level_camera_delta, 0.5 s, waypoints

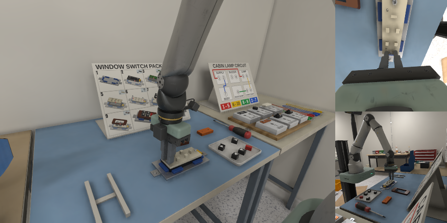R 18 303 415, 0 100 0, 69 0 -73, 14. Camera 346, 2 36 93, 100 -6 0

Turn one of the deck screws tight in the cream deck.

R500500500500373500500
